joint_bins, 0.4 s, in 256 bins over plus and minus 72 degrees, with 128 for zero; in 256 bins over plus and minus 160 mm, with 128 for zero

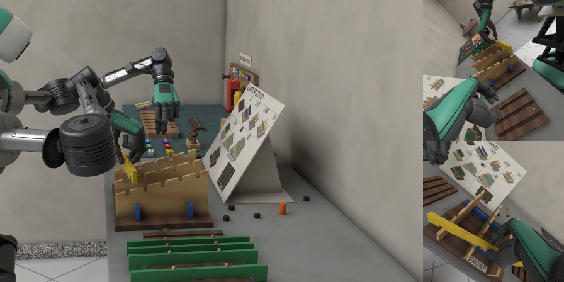R joints 105 42 -75 133 63 -99 88, 441 -49 133, 0 5 -100, 100 -2 0, 5, tips 15 35 124, 24 55 126, 6 56 125, -10 42 56, -22 41 51. L joints 91 44 -49 66 104 -104 -69, 586 256 139, 0 0 -100, 9 100 0, 18, tips 15 -31 124, 23 -64 126, 6 -63 125, -10 -40 66, -22 -39 59. Torso joints 147. Base. Camera 227 -1507 531, 28 93 -23, 96 -28 3

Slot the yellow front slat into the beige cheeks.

127 125 125 128 124 125 135 0 128 128 128 128 128 128 128 128 128 128 128 128 128 128 128 128 128 128 128 128 128 128 47 128 128 128 128 128 128 128 128 128 128 128 128 128 128 128 128 128 128 128
